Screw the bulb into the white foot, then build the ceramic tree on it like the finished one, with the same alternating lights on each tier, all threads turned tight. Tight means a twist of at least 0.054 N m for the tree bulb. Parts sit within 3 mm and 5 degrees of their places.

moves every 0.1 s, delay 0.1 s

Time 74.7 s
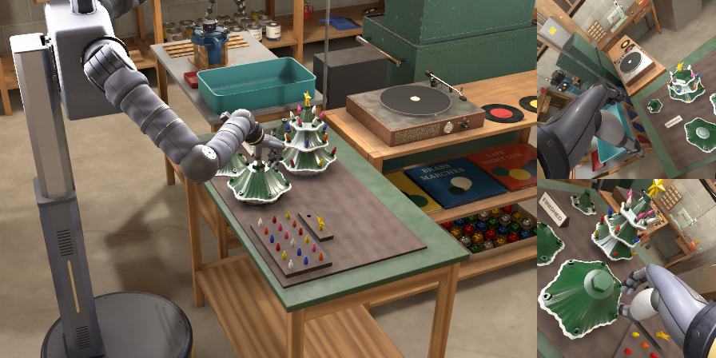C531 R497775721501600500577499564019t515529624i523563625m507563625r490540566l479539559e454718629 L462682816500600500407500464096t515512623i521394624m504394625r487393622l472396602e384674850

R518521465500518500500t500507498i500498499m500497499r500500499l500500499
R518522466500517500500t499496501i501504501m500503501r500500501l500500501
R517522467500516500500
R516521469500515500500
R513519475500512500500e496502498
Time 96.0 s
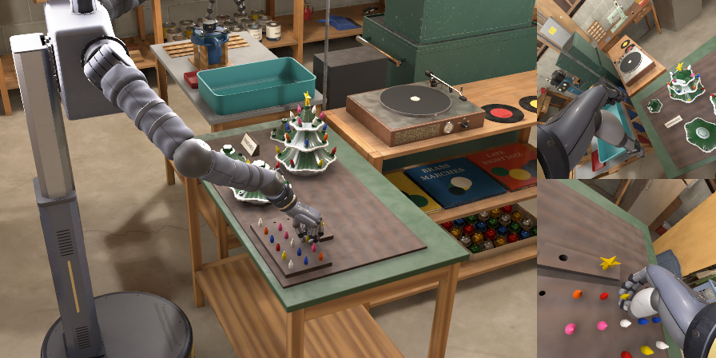C531 R525800663500600500600500497005t516537624i524557625m506557625r491540562l479540556e453707616 L462682816500600500407500464096t515512623i521394624m504394625r487393622l472396602e384674850

R499480509501498501500l500501498
R498479520502495502500i499497499r499501499
R497481534503492504500r499501499e510492505
R495485546504489506500r499501499e514495512
R495488552505487507500r500501499e516499518
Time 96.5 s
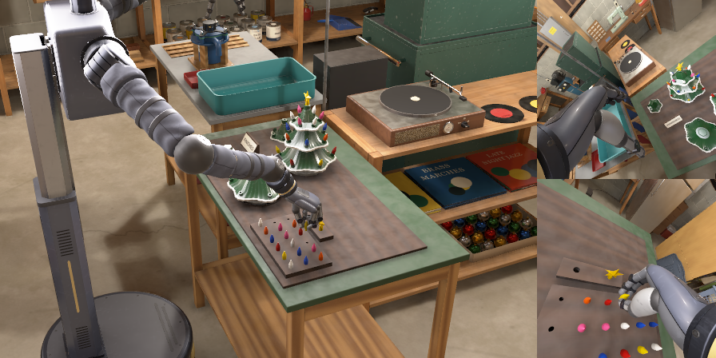C531 R524790672497600502600503504004t515537624i523557625m506557625r490541559l479541553e455703615 L462682815500600500407500464096t515512623i521394624m504394625r487393622l472396602e384674850

R495490553505487507500e516501522
R495492554504487507500t499506498e517503526
R494493554503487507500e518503530
R494495554503487508500
R494496554503488508500
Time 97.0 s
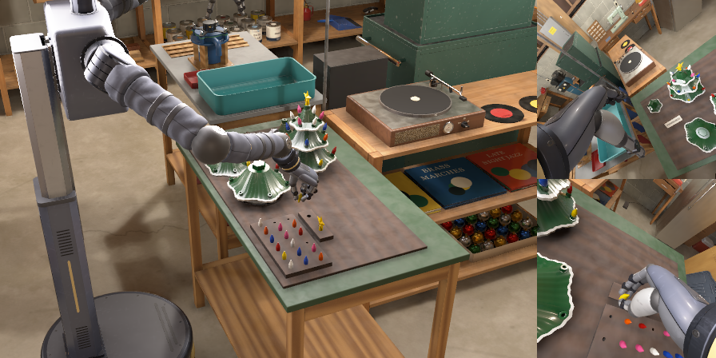C531 R520785701482598507595515529004t515538624i523557625m506557625r490542558l479541553e464703628 L462682816500600500407500464096t515512623i521394624m504394625r487393622l472396602e384674850

R494497553503488507500
R495498549502489506500
R495501539501492505500t500507498m500496498r500500499l500501499
R495503528501495503500
R495506514
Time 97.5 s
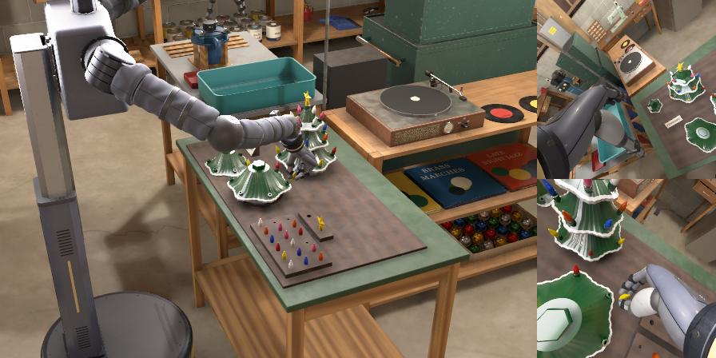C531 R516784728468595506584525548004t515538624i523557625m506557625r490542558l478541553e470707649 L462682816500600500407500464096t515512623i521394624m504394625r487393622l472396602e384674850

R495509504r500501499
R497507500
R500502500500500500500
hold
R500500500
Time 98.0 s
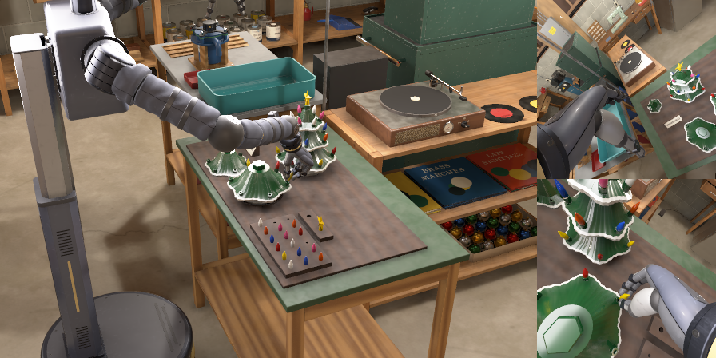C531 R515787732467594506583526550004t515538624i523557625m506557625r490543557l478542552e470709652 L462682816500600500407500464096t515512623i521394624m504394625r487393622l472396602e384674850

hold
R499501498
R499503498
R498505499e501499500
R497506500
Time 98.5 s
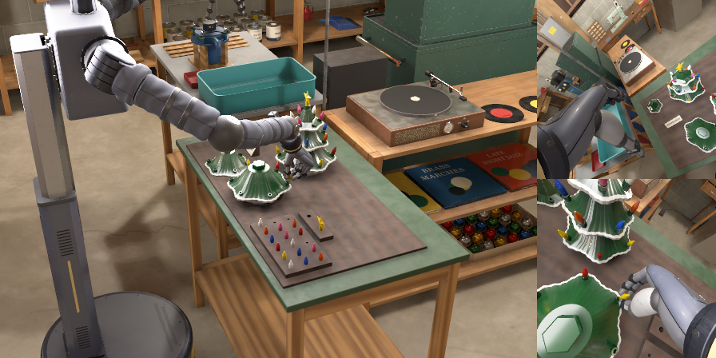C531 R515788731467594506583526550004t515538624i523557625m506557625r490543557l478542552e470709652 L462682816500600500407500464096t515512623i521394624m504394625r487393622l472396602e384674850

hold
hold
R500500500
hold
hold
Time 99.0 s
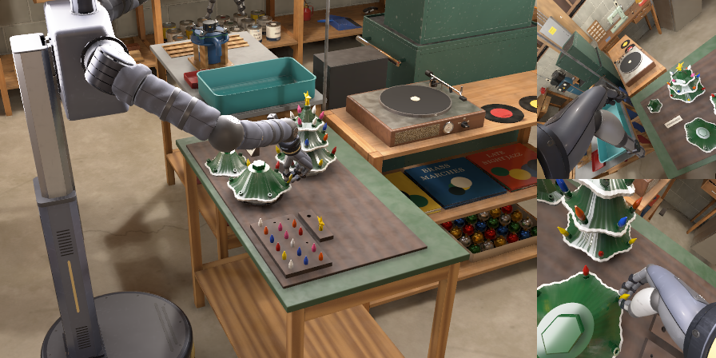C531 R514789731467594506583526550004t515538624i523557625m506557625r490543557l478542552e470709652 L462682816500600500407500464096t515512623i521394624m504394625r487393622l472396602e384675850

R499502500
R499503501
R499504501
R499504500
hold
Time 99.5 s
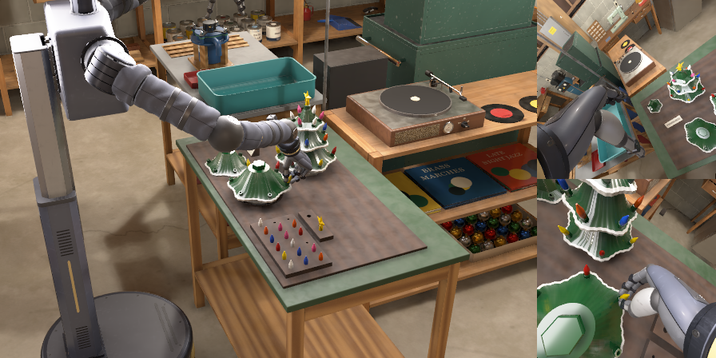C531 R513791732467594506583526550004t515538624i523557625m506557625r490543557l478542552e470709653 L462682816500600500407500464096t515512623i521394624m504394625r487393622l472396602e384675850

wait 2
Rt500504499i500499500m500498500
Rt500501500i500501500m500500501
R500500499t500499500i500502500m500502500
Rt500497500i500503500m500503500
R500500500t500496500i500504500m500504499
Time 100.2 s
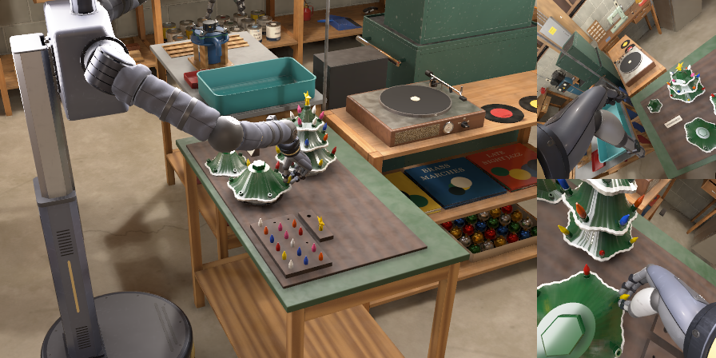C531 R513791732467594506583526550007t515536625i524558625m506558625r490543557l478542552e470710653 L462682816500600500407500464096t515512623i521394624m504394625r487393622l472396602e384675850

R500499500t500494500i500505500m500505500r500499502l500499501
R501498500t500496500i500503500m500503500r500498503l500498504
R502496500i500502500r500499503l500499503
R503491499r500497504l501499504
R504486498r500498504l501499504
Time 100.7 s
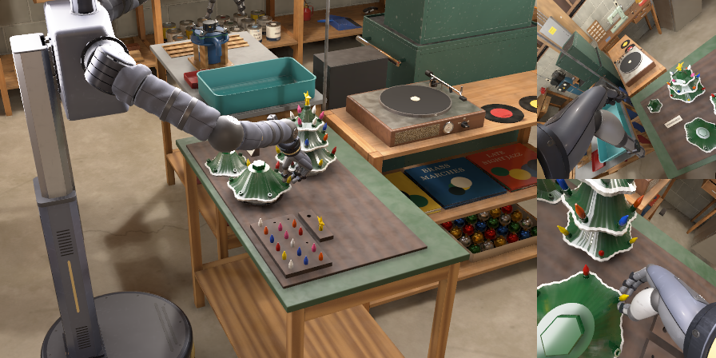C531 R514790732467594506583526550017t515531625i524563625m506563625r490541560l478540555e470709653 L462682816500600500407500464096t515512623i521394624m504394625r487393622l472396602e384675850

R505485496500501500500
R505486492500502499500r500500502
R505491481499504497500r500500502l500500501
R504496470499506496500l500500501
R503500459499509494500r500501501
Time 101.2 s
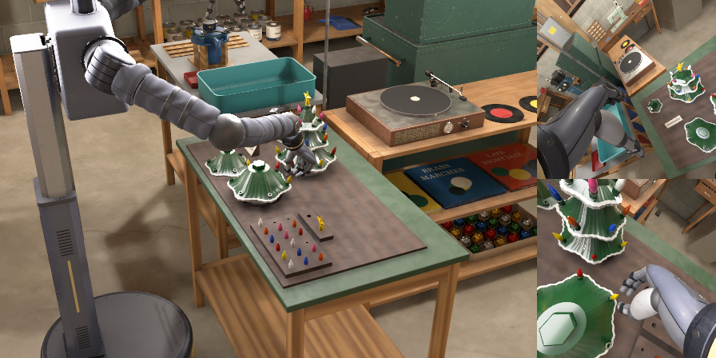C531 R517783727469595506585524547018t515531625i524563625m506563625r490539564l479539559e470706647 L462682816500600500407500464096t515512623i521394624m504394625r487393622l472396602e384675850

R503502453498511492500r500501501e488493463
R502504451497511492500
R501507451497511492500
R502508451497512492500
R502509451496512492500
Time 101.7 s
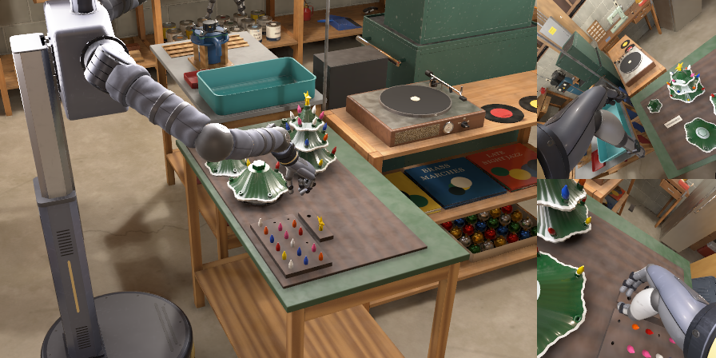C531 R519785702484599507595513529018t515531625i524563625m506563625r490540566l479539560e463704628 L462682816500600500407500464096t515512623i521394624m504394625r487393622l472396602e384674850

R501511453495511493500
R501512456496510493500
R501513463497508495500e490500487
R501514472497506496500e494501493
R501516485498504498500
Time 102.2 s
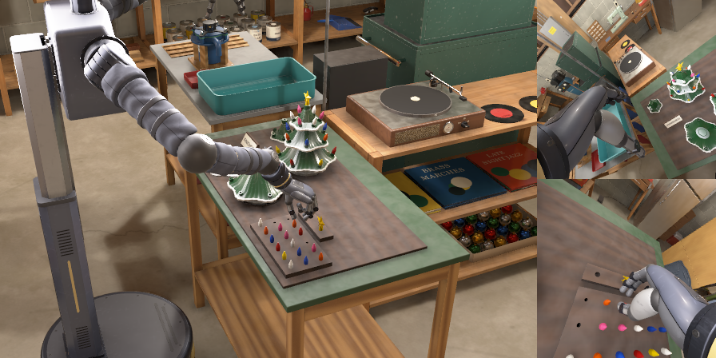C531 R520792676499600501600501508018t515531625i524563625m506563625r490540566l479539560e455704616 L462682816500600500407500464096t515512623i521394624m504394625r487393622l472396602e384675850

R500518494
R500516499
R500513500
R500507500
hold
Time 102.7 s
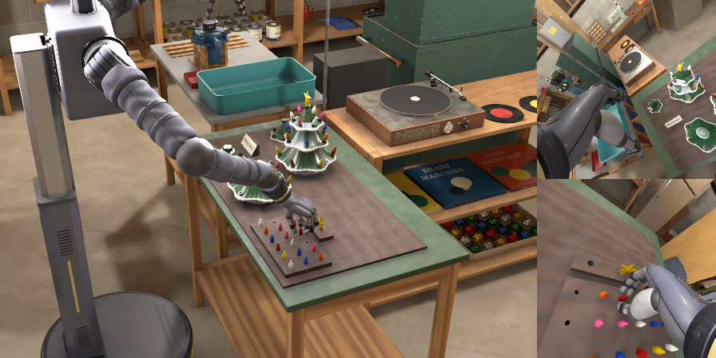C531 R521799673500600500600500505018t515531625i524563625m506563625r490540566l479539560e454707618 L462682816500600500407500464096t515512623i521394624m504394625r487393622l472396602e384674850

hold
Rt500505500i500496500m500496500
Rm500495500
Rt500506500i500495500m500495500
Rt500505500i500495500m500495500
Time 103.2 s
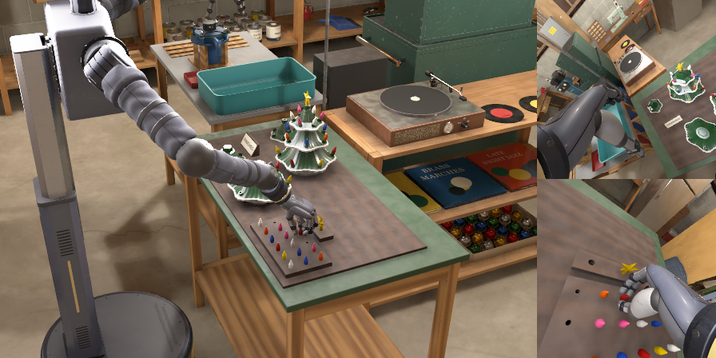C531 R521800673500600500600500505010t515534625i524560625m506559625r490540566l479539560e454708618 L462682816500600500407500464096t515512623i521394624m504394625r487393622l472396602e384674850

Rt500505500i500495500m500495500
Rt500500499i500495500m500499500
R500501500t501504499i500499500m500498499
Rt501509497i499498499m500496498r500500498l500500499
Rt501510497r500500497l501500497
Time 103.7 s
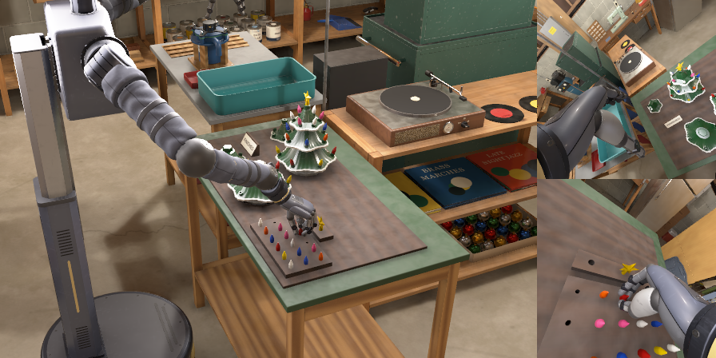C531 R521800673500600500600500505006t515535625i524556626m507557626r490540566l479539560e454708618 L462682816500600500407500464096t515512623i521394624m504394625r487393622l472396602e384674850

Rt501508498
R499499500r500500497l501500497
R500493500r500500497l500500498
R500486501i499497498m499496498l500500498
R496479507503497500500
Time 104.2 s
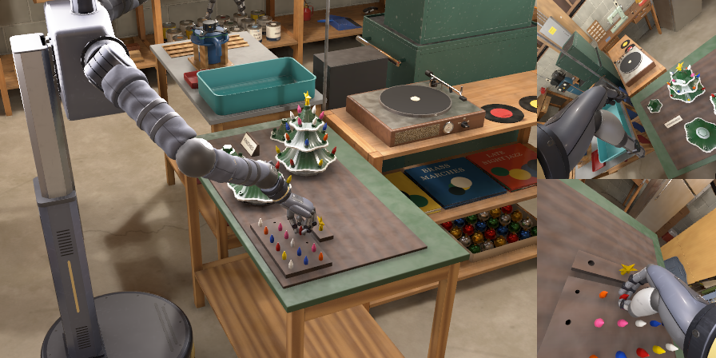C531 R521798673500600500600500505005t515537625i524557626m507557626r490540561l479539555e454707618 L462682816500600500407500464096t515512623i521394624m504394625r487393622l472396602e384674850

R490476515506494500500r500501498l500501498
R483477527509491500500i500496499
R478481537511488500500
R475486542512487502500r499501499l500501499e501496499
R475490543512487503500t500508497i499496499r499501499l500501499e503498502
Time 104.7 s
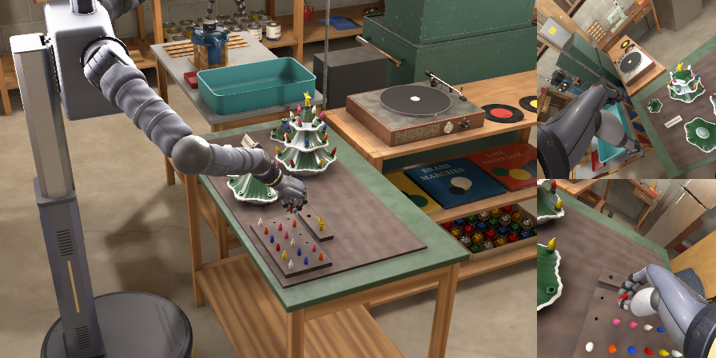C531 R512787688498599515598499521004t515537625i524556625m506556625r491541559l479540553e452703613 L462682816500600500407500464096t515512623i521394624m504394625r487393622l472396602e384674850

R476493543512487503500r499501498e503503505
R477497539511488503500m500496498r500501498l500501499e503506507
R482500531509492502500e503507508
R487503523506495501500
R492507513
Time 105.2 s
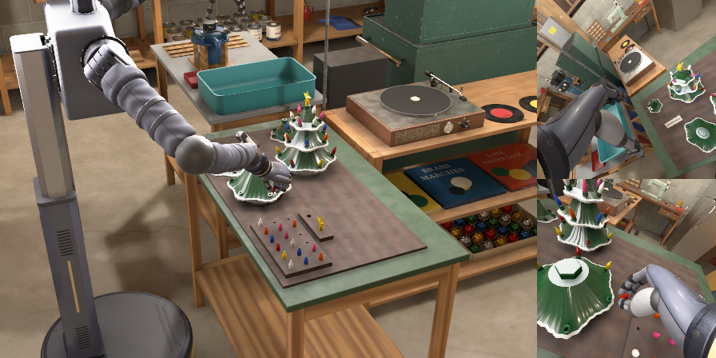C531 R500784708489594532592497539004t515538624i524556625m506556625r490542557l478542552e454705616 L462682816500600500407500464096t515512623i521394624m504394625r487393622l472396602e384674850

R497509506
R499506502500500501500
hold
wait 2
R500501500
R500503501t499508498
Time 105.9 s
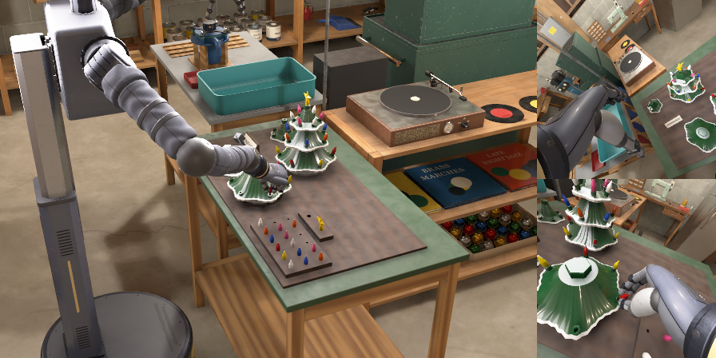C531 R499787711488594533591498541004t515538624i524556625m506556625r490542557l478542552e454707618 L462682816500600500407500464096t515512623i521394624m504394625r487393622l472396602e384674850

R500505502
R499506502
R499504501
hold
hold
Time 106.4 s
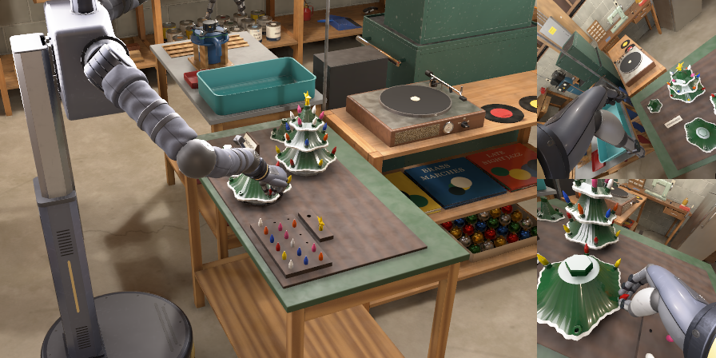C531 R498790712488594533591498541004t515538625i524556625m506556625r490542557l478542552e454709620 L462682816500600500407500464096t515512623i521394624m504394625r487393622l472396602e384674850

R500502501
R500503502
R500504502
R500504502
hold
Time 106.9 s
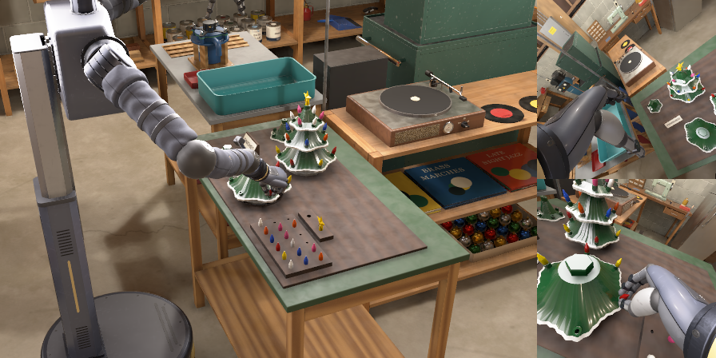C531 R498791712488594533591498541004t515537625i524556625m506556625r490542557l478542552e454710620 L462682816500600500407500464096t515512623i521394624m504394625r487393622l472396602e384674850

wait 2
Rt499506498i499497499m500497499
R499501500t500502500i500499500m500499500
Rt500499500i500501500m500501500
R500500500t500498500i500502500m500502500
Rt500497500i500504500m500504500
R500499499t500496500i500505500m500505500
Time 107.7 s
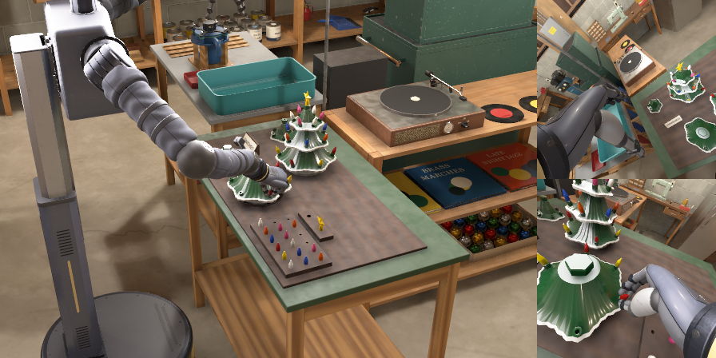C531 R499791713488594533591498541007t514535625i524557625m506558625r490542557l478542552e454710620 L462682816500600500407500464096t515512623i521394624m504394625r487393622l472396602e384674850

R500498499t500495500i500505500m500506500r500499502l501498502
R500496498m500503500r500498506l500499503
R501491497l500498506
R502486495
R503486491500500499500t501500500r500500502l501499504
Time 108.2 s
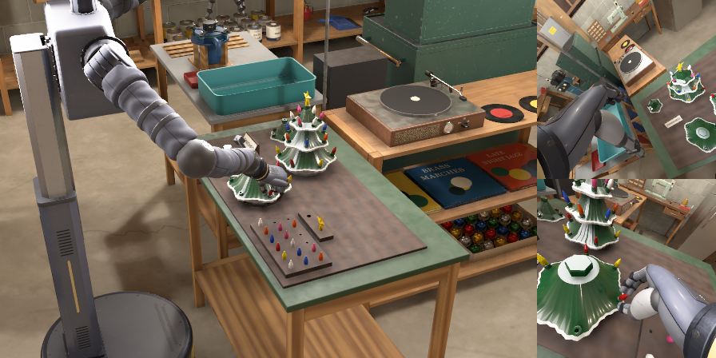C531 R499789712488594533591498541018t514530625i524563625m506563625r490540562l478540555e454709619 L462682816500600500407500464096t515512623i521394624m504394625r487393622l472396602e384674850

R503490486499501499500r500500502
R503493477497505499500r500500502
R504496466495509499500r500500502l500500501
R504499456494512499500
R505500451493514498500r500500501e487486481
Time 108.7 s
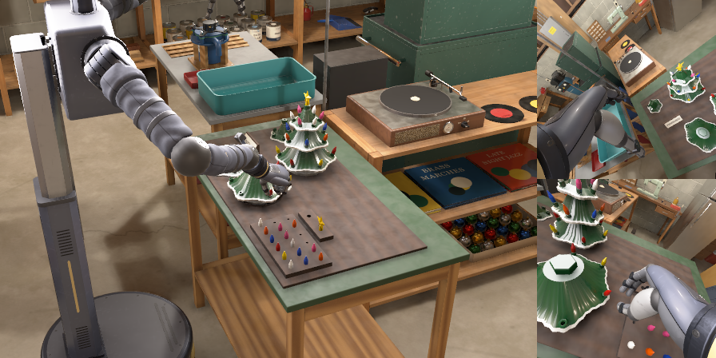C531 R501784701492595529594498534018t515530625i524563625m506563625r490540565l479539559e451704612 L462682816500600500407500464096t515512623i521394624m504394625r487393622l472396602e384674850

R506502449492514499500
R506503449491514499500
R506505449491515500500
R507506448491515500500
R507507448491515500500
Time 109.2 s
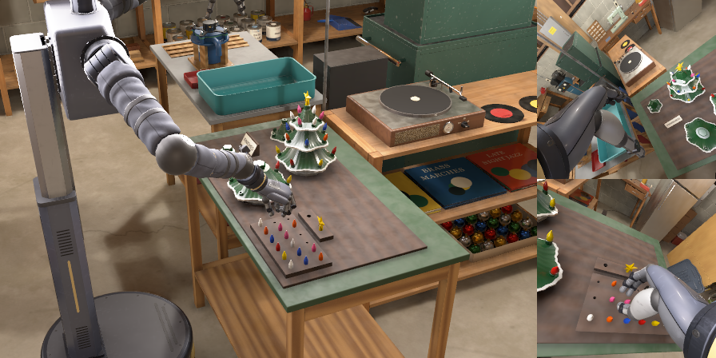C531 R504785673500599516600499508018t515530625i524563625m506563625r490540566l478539560e444697603 L462682816500600500407500464096t515512623i521394624m504394625r487393622l472396602e384674850

R506510450492515501500
R506513456493513501500
R505516463494510501500
R503519477496506501500
R501521490498503501500
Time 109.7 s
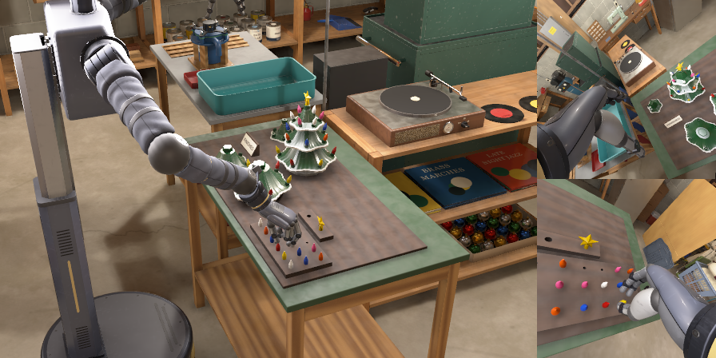C531 R508791647501600502599500483018t515530625i524563625m506563625r490540566l478539560e441695600 L462682816500600500407500464096t515512623i521394624m504394625r487393622l472396602e384674850

R500519498e505510507
R500515500
R500508501
hold
hold
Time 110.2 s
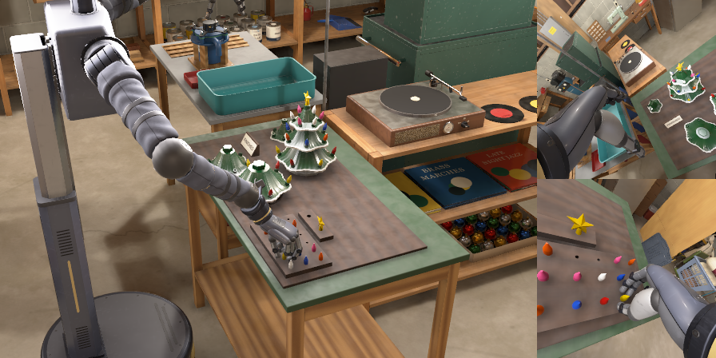C531 R508800644500600500598500480018t515530625i524563625m506563625r490540566l478539560e443699603 L462682816500600500407500464096t515512623i521394624m504394625r487393622l472396602e384674850

Rt500506500i500495500m500495500
hold
Rt500507500i500495500m500495500
Rt500507499i500494500m500495500
Rt500507499i500495500m500495500
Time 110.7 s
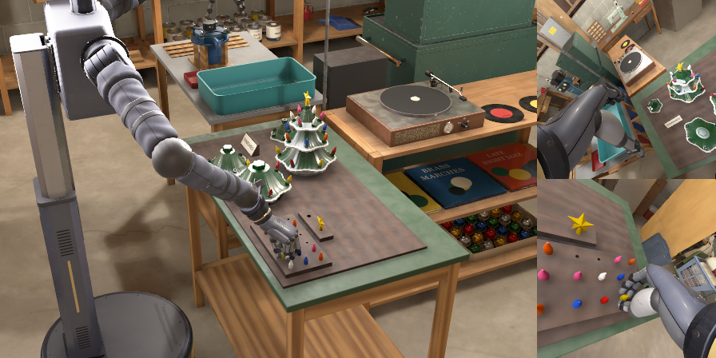C531 R508800644500600500598500480008t515535625i524558626m506558625r490540566l478539560e443699603 L462682816500600500407500464096t515512623i521394624m504394625r487393622l472396602e384674850

Rt500502499i500494500m500500499
Rt500505498i499498499m500498499
Rt500510497i499497498m500496498r500500498l501500498
Rt501511497m500495498r500500497
Rl501500497
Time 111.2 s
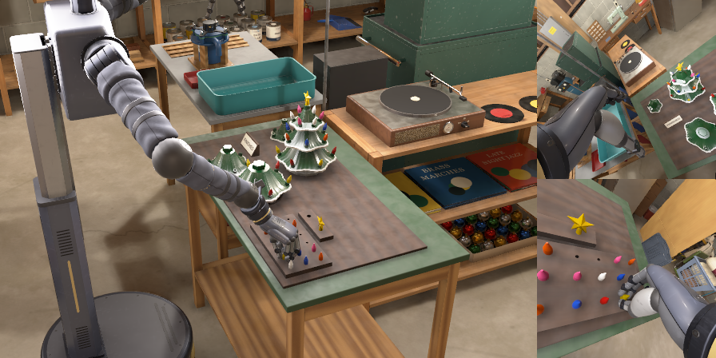C531 R508800644500600500598500480004t515537625i524554625m506557626r490540565l479539559e443699603 L462682816500600500407500464096t515512623i521394624m504394625r487393622l472396602e384674850

Rt501509497r500500497
Ri499496499r500500497l500500497
R501496500
R501489500r500500497l500500498
R498482504500499499500l501501498
R493477511500496498500
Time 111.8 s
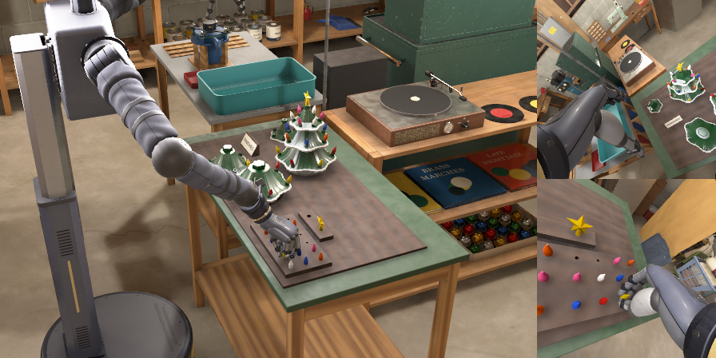C531 R508798644500600500598500480003t515538624i524555626m506557625r490540560l479539555e442698602 L462682816500600500407500464096t515512623i521394624m504394625r487393622l472396602e384674850

R487476523501492496500r500501498l500501498
R481479535501488494500
R477484543502485494500
R476488546502485493500m500495498r499502499l500501499
R475492547503485493500e502508504
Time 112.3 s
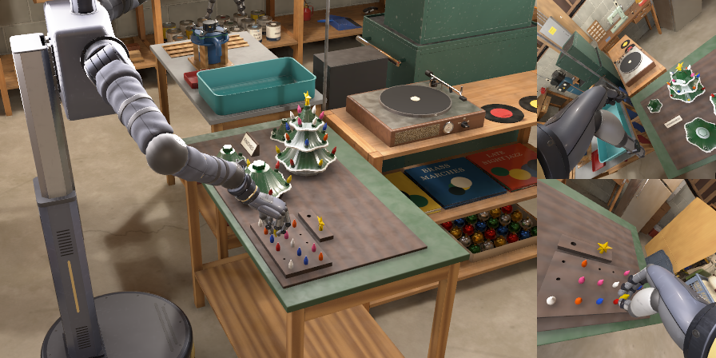C531 R499786661509600503600491500003t515538624i524555626m506557625r490541557l479541552e440696600 L462682816500600500407500464096t515512623i521394624m504394625r487393622l472396602e384674850

R475495547504484494500
R475496547504484494500
R474498547504484494500
R475499547504484494500
R476499547505484494500
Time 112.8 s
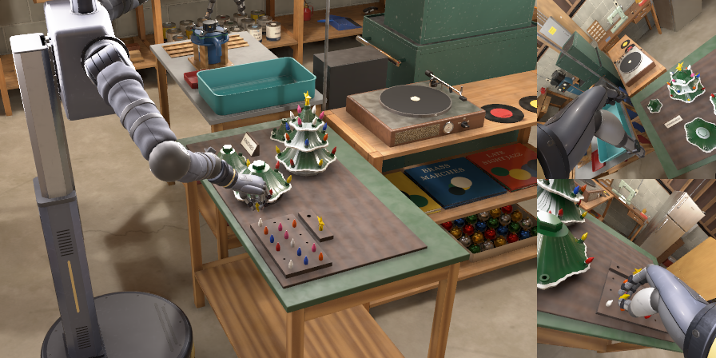C531 R487783685518598512594479526003t515538624i524555626m507557626r490542557l478542552e441702603 L462682816500600500407500464096t515512623i521394624m504394625r487393622l472396602e384674850

R476500546505485495500e504520515
R478502543505486496500e505519516
R482503537504489497500e503519515
R486504529503493498500e501517514
R492506519502496499500e501512511
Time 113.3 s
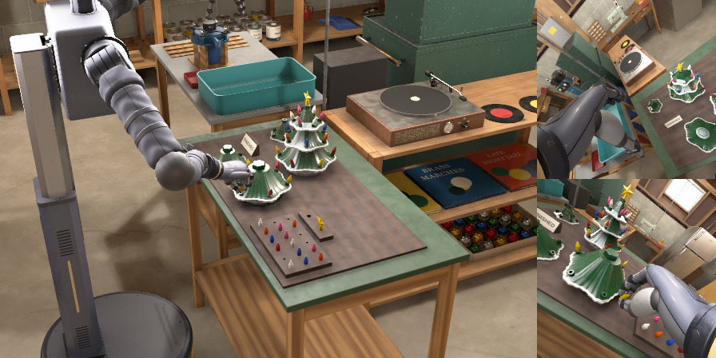C531 R475784709522594525582468547003t515538624i524555626m507557626r490542557l478542552e442713611 L462682816500600500407500464096t515512623i521394624m504394625r487393622l472396602e384675850

R498509509
R501508503
R501504501
hold
R500500500
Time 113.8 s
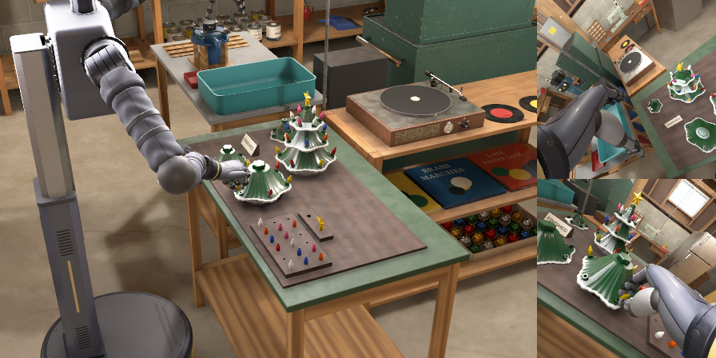C531 R473787715522594528580467549003t515538624i524555626m507557626r490542557l478542552e442718615 L462682816500600500407500464096t515512623i521394624m504394625r487393622l472396602e384674850

hold
hold
R501502499
R501504500t502508497m499494497
R501506502
R501505502
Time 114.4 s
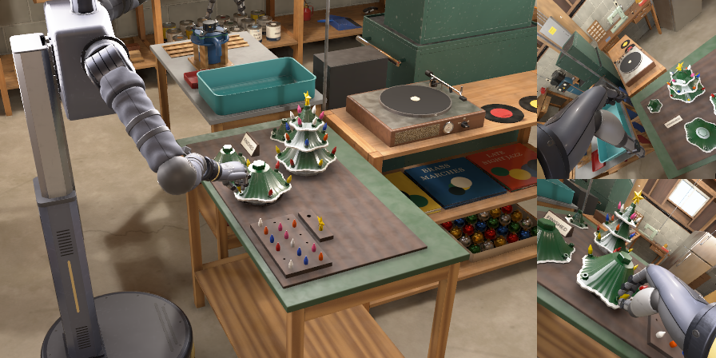C531 R474788715521594528580467549003t516537624i524555626m506557625r490542557l478542552e442718615 L462682816500600500407500464096t515512623i521394624m504394625r487393622l472396602e384674850

hold
hold
hold
R500502500
R500504501t500508498m500496498
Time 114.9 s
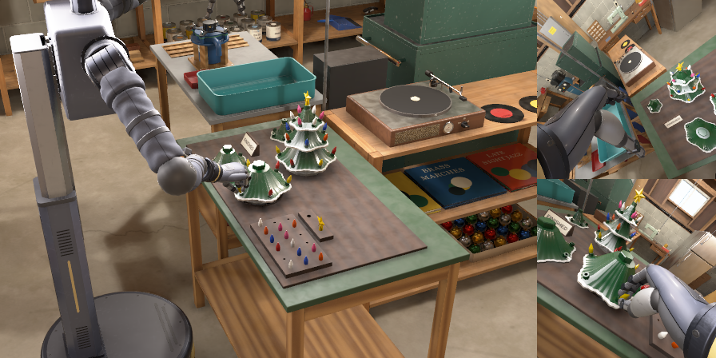C531 R474789715521594528580467549003t516537624i524555626m506556625r490542557l478542552e442719616 L462682816500600500407500464096t515512623i521394624m504394625r487393622l472396602e384674850

R501504501
R501504501
hold
hold
hold
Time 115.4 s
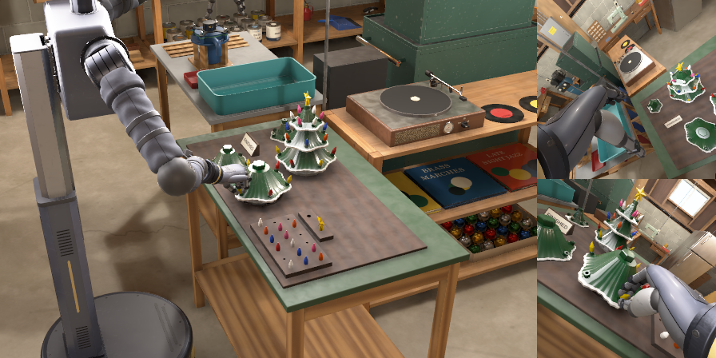C531 R474791716522594528580467549003t516537624i524555626m506556625r490542557l478542552e442720617 L462682816500600500407500464096t515512623i521394624m504394625r487393622l472396602e384674850

hold
Rt500504499i499498499m500498499
R500500500t500501500i500501500m500500501
Rt500499500i500502500m500502500
R500499500t500497500i500503500m500503500
Rt500496500i500504500m500504500
R500499500t500494500i500507500m500506500r500500502l500499501
R500498499m500504500r500499504l500498504
R499496499t499497500m500502500l500499503
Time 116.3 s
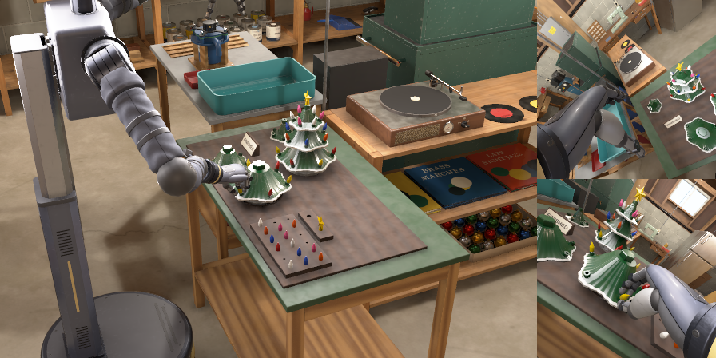C531 R474791716521594528580467549013t516533625i524560626m506561625r490542557l478541552e442720617 L462682816500600500407500464096t515512623i521394624m504394625r487393622l472396602e384674850

R498490497t499499500i499501500r501497504l501498503
R497486495r500498504l501499504
R499487492500501500500
R503490487499502500500r500500502l500501503
R510495477498506502500r500500502l500500502e501485489
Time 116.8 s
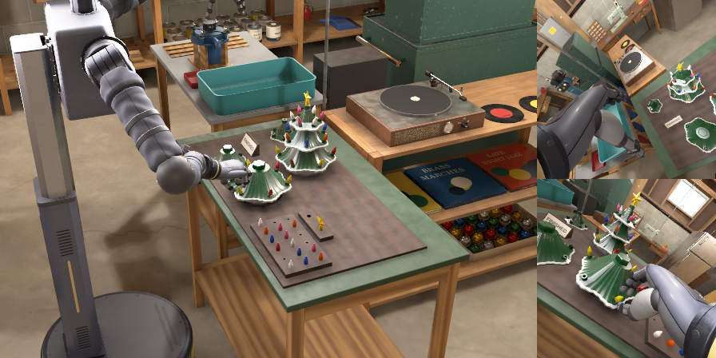C531 R473786713522594528581467549019t515530625i523564626m506564625r490539564l479539558e442717614 L462682816500600500407500464096t515512623i521394624m504394625r487393622l472396602e384674850

R516499468496510504500e502483488
R520502460495514505500r500501501e500482487
R524502455494516506500r500501501
R525503453494517507500
R526505453495517507500
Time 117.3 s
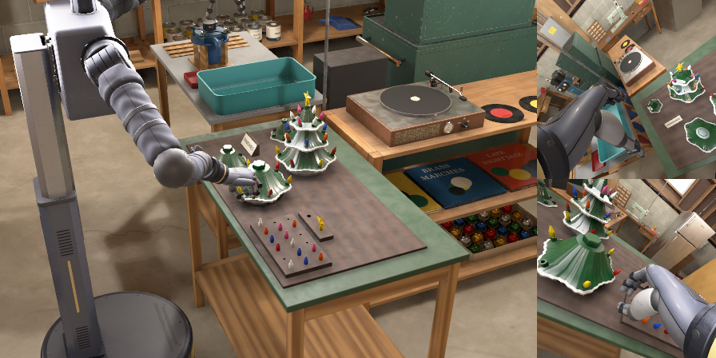C531 R482785695519597516591476533019t515530625i523564626m506564625r490540566l478539560e442707607 L462682816500600500407500464096t515512623i521394624m504394625r487393622l472396602e384674850

R526506453495516507500
R526507453495516508500
R526508454496517508500e503487496
R525509456497516508500e504489498
R522510461497513507500
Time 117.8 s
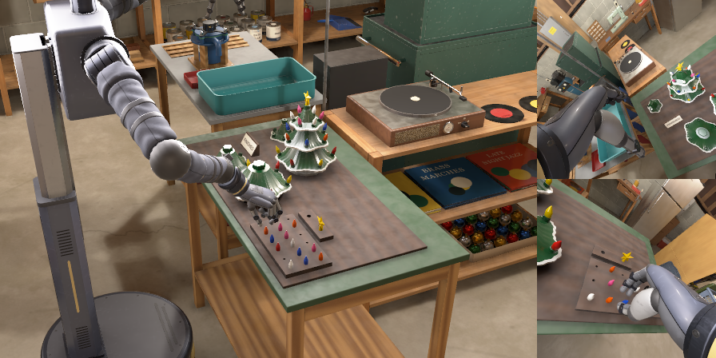C531 R496789669508600503600492504019t515530625i523564626m506564625r490540566l478539560e442699602 L462682816500600500407500464096t515512623i521394624m504394625r487393622l472396602e384674850

R517512469498510505500
R510515482499506502500
R504517492
R501516498
R500514500500500500500
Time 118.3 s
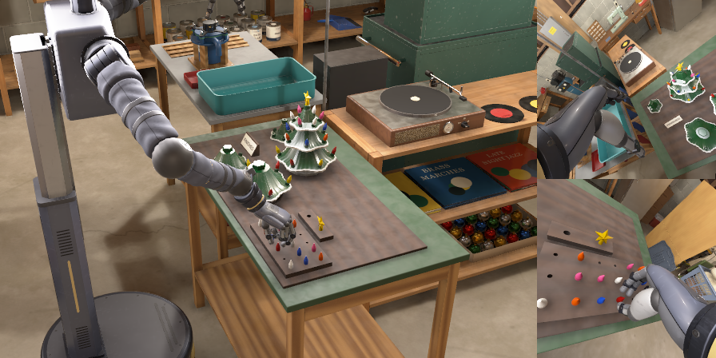C531 R504796654500600500599500489019t515530625i523564626m506564625r490540566l478539560e443700603 L462682816500600500407500464096t515512623i521394624m504394625r487393622l472396602e384674850

R499508501
hold
hold
hold
Rt500506500i500494500m500495500
hold
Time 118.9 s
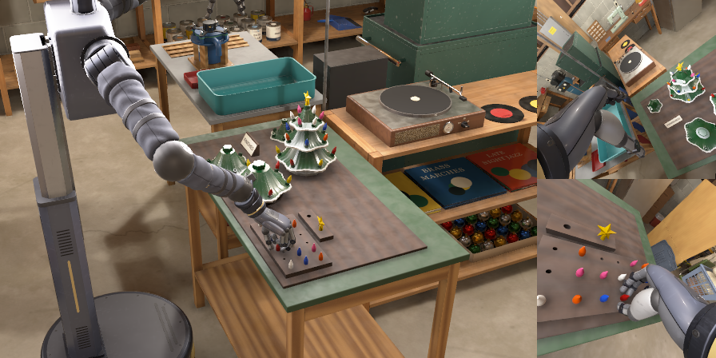C531 R504800654500600500599500489019t515530625i523564626m506564625r490540566l478539560e443702605 L462682816500600500407500464096t515512623i521394624m504394625r487393622l472396602e384674850

Rt500506500i500494500m500495500
Rt500506500i500494500m500495500
Rt500506500i500494500m500495500
R501501500t500501499i500493499m500499500
Rt500506497i500497498m500498498r500500499l501500499
